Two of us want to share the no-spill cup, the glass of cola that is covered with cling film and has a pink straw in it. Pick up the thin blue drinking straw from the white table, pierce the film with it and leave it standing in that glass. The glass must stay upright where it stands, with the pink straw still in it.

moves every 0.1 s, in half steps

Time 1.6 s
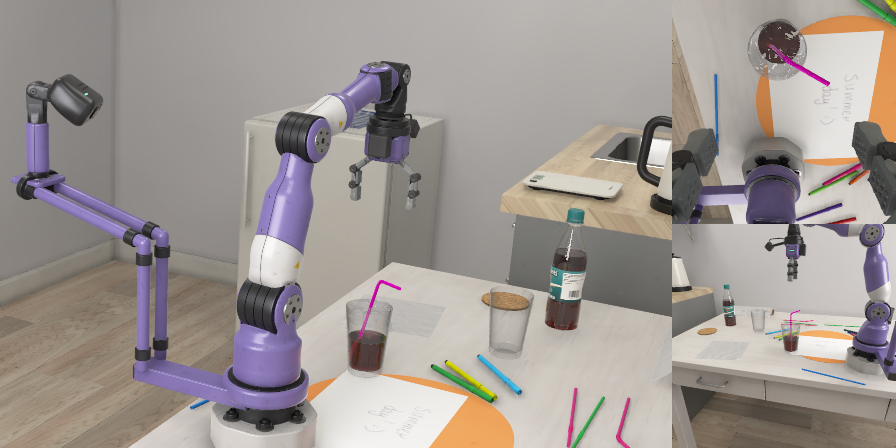C516 R526596629500600500591500459082

R500500500500500500460
R494506500500490500460
R486518502498476500460
R478528504498462502460
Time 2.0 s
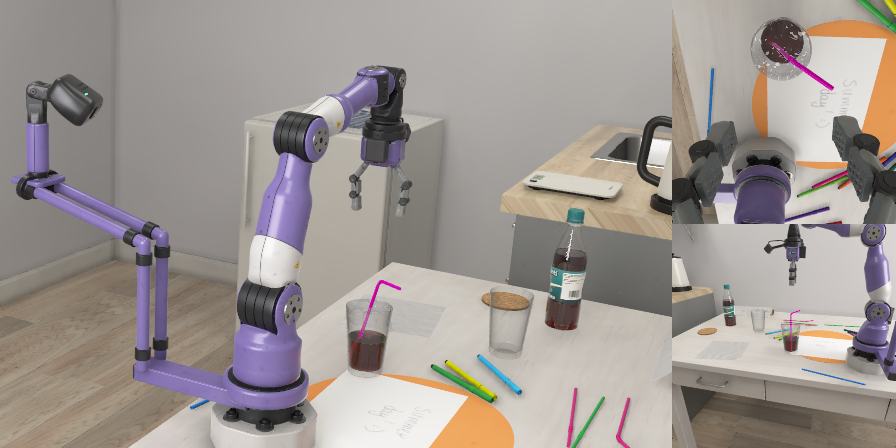C516 R524598630500600499596500471052

R474534506498454502460
R470536504498448502477
R468540504498446502500
R468542502498444502500
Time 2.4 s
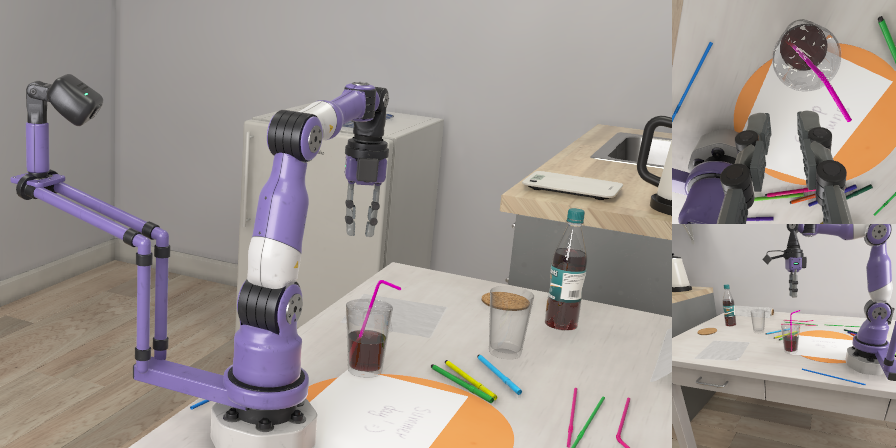C516 R517607631499600498599501510020

R468542500498444502500
R466544498498444502500
R466542498498444502500
R466542498500444502500
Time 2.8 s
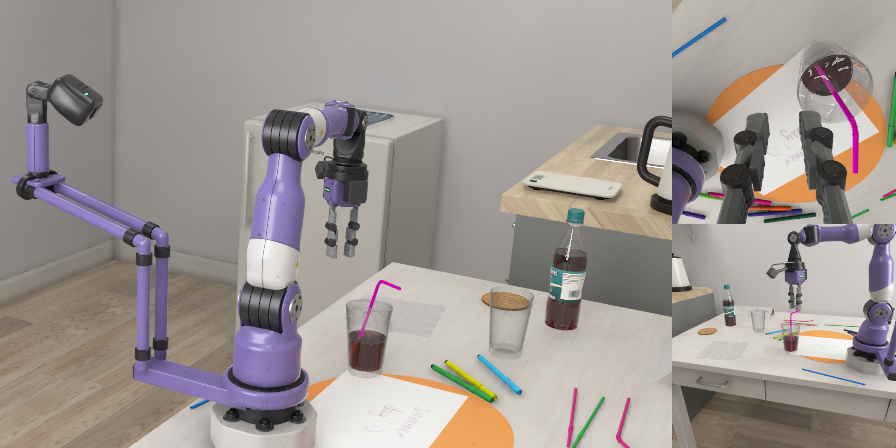C516 R510616630499600496586503551020

R466542496500444502500
R466542494500444502500
R466540492500446504500
R466540490500446504500
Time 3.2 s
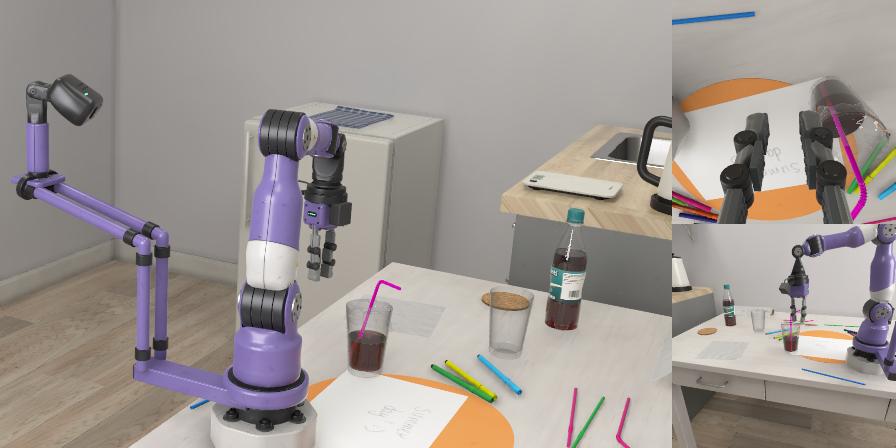C516 R502626629499600495558504582020

R468540490500444502500
R468540490500444502500
R468540488500444502500
R468538486500444502500
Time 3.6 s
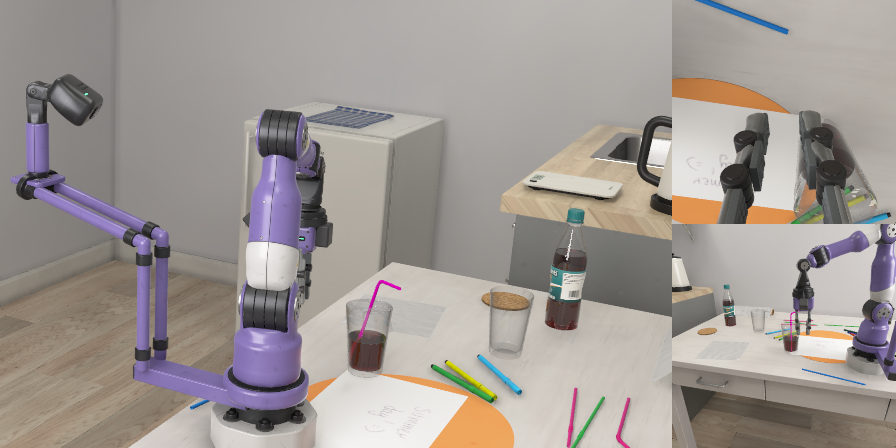C516 R495635626501600495517505598020

R468538486502446502500
R468538484502446504500
R470536482502444504500
R470534482502444502500
